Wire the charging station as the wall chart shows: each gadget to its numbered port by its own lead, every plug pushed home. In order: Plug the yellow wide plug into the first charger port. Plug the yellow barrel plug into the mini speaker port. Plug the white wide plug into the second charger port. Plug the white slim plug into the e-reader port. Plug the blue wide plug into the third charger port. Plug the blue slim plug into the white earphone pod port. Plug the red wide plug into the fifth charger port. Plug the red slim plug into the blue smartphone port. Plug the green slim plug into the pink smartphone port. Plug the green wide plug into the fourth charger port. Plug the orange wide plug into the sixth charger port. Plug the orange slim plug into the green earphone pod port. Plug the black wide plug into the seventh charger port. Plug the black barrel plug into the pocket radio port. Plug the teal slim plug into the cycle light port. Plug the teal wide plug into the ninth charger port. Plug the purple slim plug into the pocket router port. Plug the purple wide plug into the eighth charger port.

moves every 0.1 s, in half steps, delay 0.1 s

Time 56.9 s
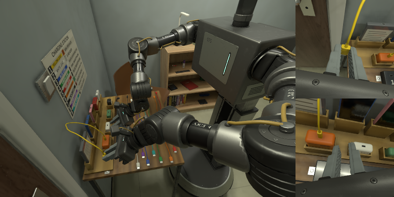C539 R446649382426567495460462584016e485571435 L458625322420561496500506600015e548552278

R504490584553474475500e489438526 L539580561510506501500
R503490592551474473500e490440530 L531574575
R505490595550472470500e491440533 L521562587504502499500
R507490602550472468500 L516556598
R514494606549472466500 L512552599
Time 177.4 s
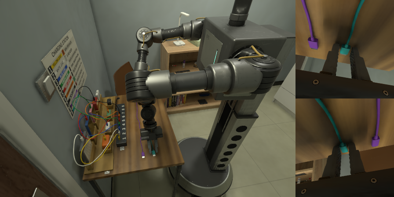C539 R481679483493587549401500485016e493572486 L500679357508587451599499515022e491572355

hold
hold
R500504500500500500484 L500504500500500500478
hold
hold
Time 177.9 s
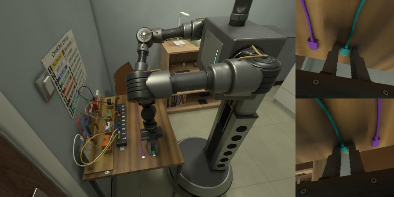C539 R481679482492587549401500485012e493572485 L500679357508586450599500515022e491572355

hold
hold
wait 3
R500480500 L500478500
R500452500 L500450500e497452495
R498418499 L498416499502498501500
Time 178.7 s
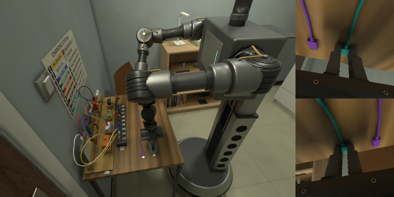C539 R481679482492587549401500485011e493572486 L500679357508587450599500515015e491571354

R494400498498502501500 L496396501503496503500
R478392496490510507500 L478390506507490510500
R458398493479520515500 L455396512513482520500
R434412490469528522500 L428408519521472531500
R418430488461534527500 L414422524527468537500
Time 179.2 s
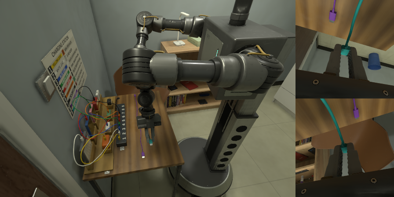C539 R478656482491589545401495489011e493551495 L497656358505589455598505520015e492548347

R409434485458536532500 L405426528530464542500e527436439
R409436485458536532500 L403426527532464542500e528444450
R411434486458538532500 L401424527532462542500
R411436486456538531500 L402426525531462544500
R411442484455536533500 L403428527531462544500
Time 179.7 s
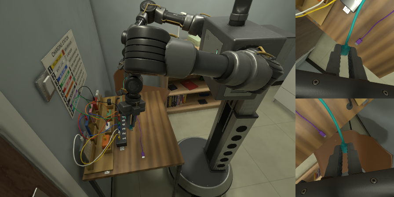C539 R456638478477596517407473526011e499541514 L474635365483596477581527552015e499532332

R414450480457536534500 L405430528531462544500
R425466473457538534500e511514534 L416438535531462544500
R437484464457538534500e505528526 L428450542533462546500
R452506456458536532500e498550520 L446470551531464546500
R463526448458536532500 L461486560531464544500
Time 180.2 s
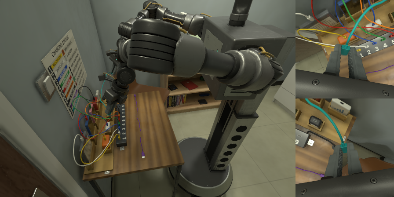C539 R435625473452587493432468566011e503544524 L450617372452588492545532584015e502529328

R475546441456538531500 L474498565530464542500
R483560433455538533500 L482504566529466539500
R488566430457536534500 L487504553522474533500
R492570433460534531500 L492504535516480523500
R498574448468526524500 L497502518509490513500
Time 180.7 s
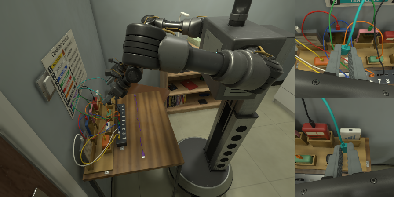C539 R426635457423562485470487595011e500565523 L441615389424565493503515599015e496534344

R501576467481518516500e496570463 L500502506503496505500
R502566484492508508500
R505554491
R504534499
L500498500
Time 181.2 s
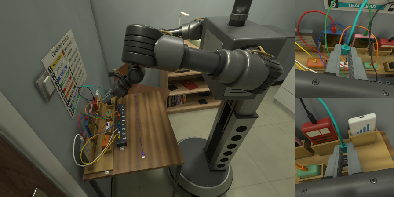C539 R425652449414550487485500599011e499582515 L441615391421560491498511599015e495536349

hold
hold
hold
hold
L501500498
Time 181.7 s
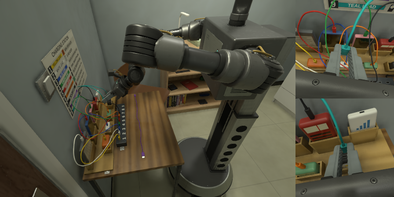C539 R425654449414550487485500599011e499583515 L441615391421560491498511599015e495536349

hold
hold
hold
R501502498
R501506496
R502510494
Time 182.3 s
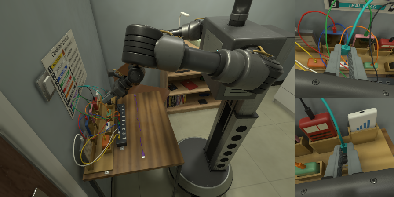C539 R425654449414550487485500599011e499583515 L441615391421560491498511599015e495536349

R502510494
R501510496
R501510496
R501510498
R501510498
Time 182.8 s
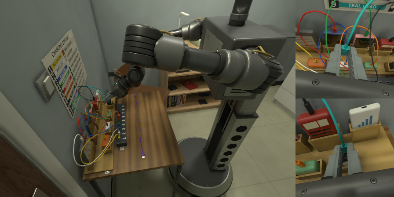C539 R426657448414550487485500599011e499585513 L441615391421560491498511599015e495536349

R502512501
R500516500
R500518500
R500522500 L498502499
R500524500
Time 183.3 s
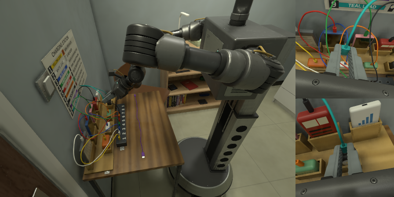C539 R426658447414549487485500599011e499586512 L441615391421560491498511599015e495536349

R500528500
R500526500
R498502499501500498500
hold
hold
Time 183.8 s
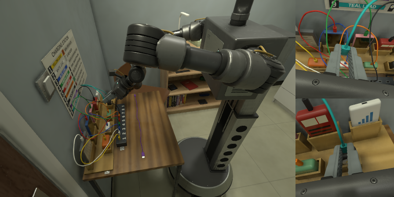C539 R426659447413548487486500599011e499586512 L442614391421560491498511599015e495536349

hold
hold
hold
hold
hold
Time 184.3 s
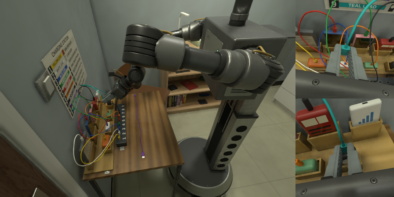C539 R426659447414549487486500599011e499586512 L441615391421560491498511599015e495536349

R500500500
hold
hold
hold
R500500500500500500510
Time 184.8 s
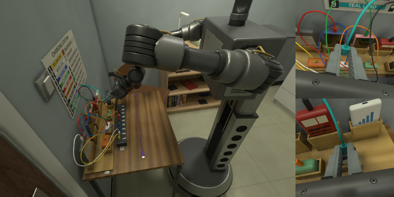C539 R426659447414549487486500599011e499586512 L441615391421560491498511599015e495536349

R500500500500500500507
hold
hold
R502498501
R518486503501498498500
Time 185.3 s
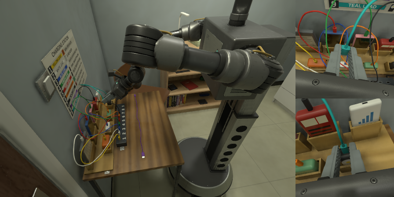C539 R426659447414549487486500599018e499586512 L441615391421560491498511599015e495536349

R533472507503496497500
R543466516514490494500
R545468523527482491500 L504502501
R536476527539472488500 L512520510502502501500
R527486530544466483500 L524544517506504500500
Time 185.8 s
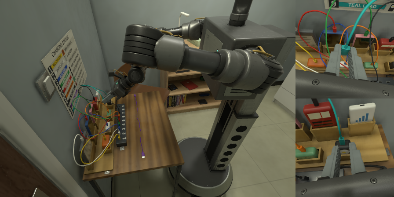C539 R435652451418555486476488596018e500580519 L441615391421560492498511599015e495536349

R521492535547466482500 L536568527511506499500
R523492537549466480500 L546584538513508499500
R525492544549466480500e495436496 L548592553510508501500
R527492551548464478500e499432498 L544588566508506500500
R529492560546466475500 L534578580506504500500
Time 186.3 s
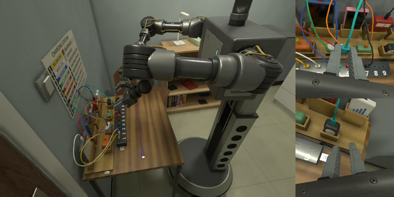C539 R441649460432572489444458572018e499565522 L451635401421561501504502600015e492549355

R529492568546466475500 L527572590
R530492573547466474500 L521564597502500501500e513562601
R532492578547468472500 L514560599e522556601
R533492584545470471500e508470508 L501554600501494504500
R535494591545470467500e507482512 L485550598500490508500e536576593
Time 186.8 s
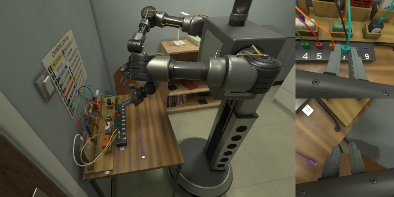C539 R449647478451587504418452532018e500551522 L457653425421561503504500600015e493567379

R534496601545470465500e507490512 L466542586501484513500e542590574
R535500607544472462500e504496507 L451538563500478515500e541594555
R534504609542476462500 L446528529500478515500e534576534
R530508610542480462500 L452518501499484512500e522548517
R525514611539484463500 L469508491500492508500
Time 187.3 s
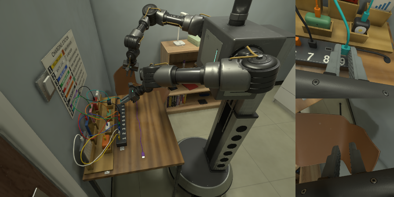C539 R457647505475592529403476495018e502548526 L447663442415552489487500599015e504588397

R515518602534488468500
R508522583525494476500
R501518556516498486500
R500510529508500494500
L499500498
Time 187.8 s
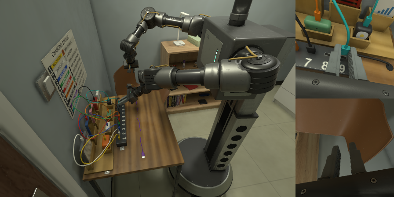C539 R460652526492587549401500485018e500552522 L444663441414550487485500599015e505590398

hold
hold
hold
hold
L499502502
L501504502
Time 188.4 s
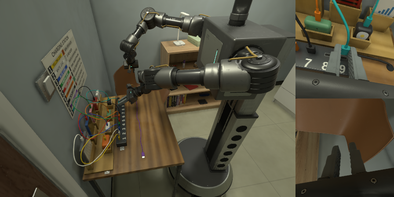C539 R460652526492587549401500485018e500553522 L444663441414550487485500599015e505590398

L501508504e504514499
L500510506e504518495
L499512504e504516495
L499510502500500500500e503512497
L500510500e504514495
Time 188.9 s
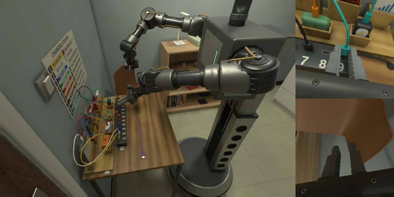C539 R460652526492587549401500485018e500553522 L444666442414550487485500599015e506593397

R500500500 L500510500e502514492
L501512498e502514492
L501516498e504514495
L501518498e504514495
L500520500e504514495
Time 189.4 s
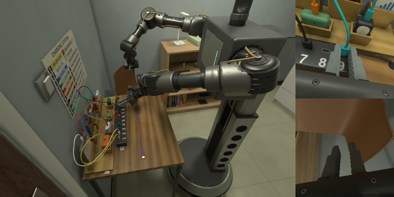C539 R460652526492587549401500485018e500553522 L444668442414549487485500599015e506596396

L500524500e504516495
L500524500e504514495
L498502499501500498500e500498500
hold
hold
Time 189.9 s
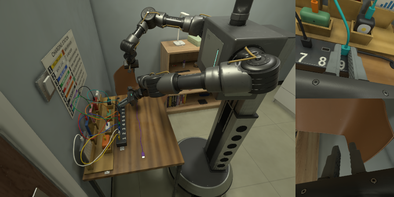C539 R460652526492587549401500485018e500553522 L444669442414548487485500599015e507598395

L500502500
hold
hold
L500502500501500498510
L501502498501500496507
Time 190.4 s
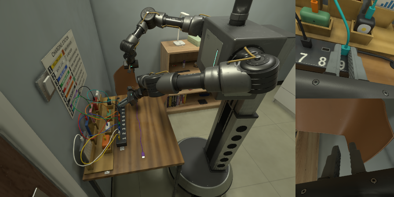C539 R460652526492587549401500485018e500553522 L444669442414549487485500599015e506598395

hold
L500500500
L504498501500502500500
L516490502500510494500e483494470
L530478504500520485500e470486444
